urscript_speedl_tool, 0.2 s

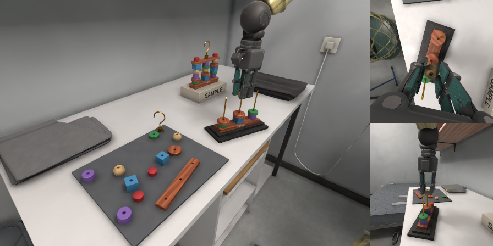R 209 265 660, 1 100 -1, -44 1 90, 27. Camera 1204, 1 52 86, 100 -1 0

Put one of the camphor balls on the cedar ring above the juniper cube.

speedl(in_tool([-0.002, 0.002, 0.131, 0.00, 0.00, 0.00]), a=5)
rq_move(217)
